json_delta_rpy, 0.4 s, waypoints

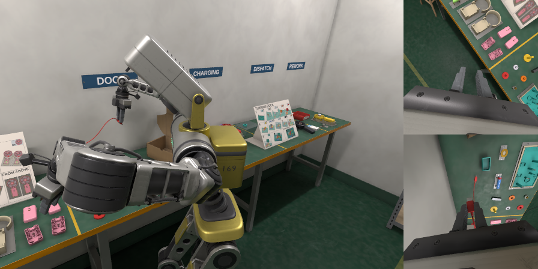R 375 -539 1044, 15 12 -98, -64 77 -1, 16. L 456 141 1041, 45 -14 -88, -30 -95 0, 25. Base. Camera 135 727 1507, -15 -91 -40, -99 14 5

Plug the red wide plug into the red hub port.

{"right": {"position": {"x": -6.8, "y": 1.2, "z": 116.4}, "rotation": {"roll": 15.3, "pitch": -17.3, "yaw": 7.7}, "grip": 0.00}, "base": {"forward": -0.2, "left": 0.0, "turn_left": 0.0}}
